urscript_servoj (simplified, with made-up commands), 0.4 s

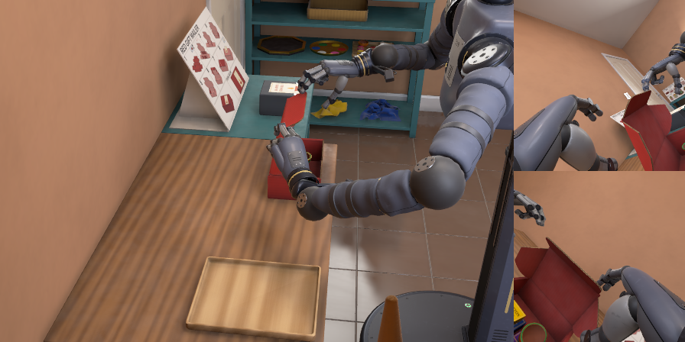R joints 5 50 -34 143 -5 -49 48, 450 -126 1005, 58 22 -79, 71 33 62, 76, tips 15 2 124, 24 93 125, 6 93 125, -10 40 66, -21 39 59. L joints 55 66 -91 98 35 48 29, 502 168 993, 41 -80 -43, -19 39 -90, 71, tips 15 -3 124, 24 -90 126, 6 -90 126, -10 -40 66, -21 -39 59. Torso joints 734. Base. Camera 361 1552 1763, 13 -85 -51, -99 -15 0
right: servoj([0.0946, 0.8723, -0.5964, 2.4886, -0.0916, -0.8486, 0.8416])
right: rq_move(52)
right: set_thumb([0.015, 0.002, 0.124])
right: set_index([0.024, 0.093, 0.125])
right: set_middle([0.006, 0.093, 0.125])
right: set_ring([-0.010, 0.040, 0.066])
right: set_little([-0.021, 0.039, 0.059])
left: servoj([0.9591, 1.1518, -1.5925, 1.7101, 0.6190, 0.8398, 0.5072])
left: rq_move(65)
left: set_thumb([0.015, -0.003, 0.124])
left: set_index([0.024, -0.090, 0.126])
left: set_middle([0.006, -0.090, 0.126])
left: set_ring([-0.010, -0.040, 0.066])
left: set_little([-0.021, -0.039, 0.059])
set_torso([0.734])
set_base([0.000, 0.000, 0.0000])

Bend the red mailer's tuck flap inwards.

right: servoj([0.2451, 1.3012, -0.6686, 2.2615, 0.4602, -0.1619, 0.6987])
right: rq_move(55)
right: set_index([0.024, 0.091, 0.125])
right: set_ring([-0.010, 0.041, 0.066])
left: servoj([0.9595, 1.1522, -1.5924, 1.7109, 0.6186, 0.8385, 0.5067])
left: rq_move(64)
left: set_index([0.024, -0.090, 0.125])
left: set_ring([-0.010, -0.041, 0.065])
left: set_little([-0.021, -0.039, 0.060])
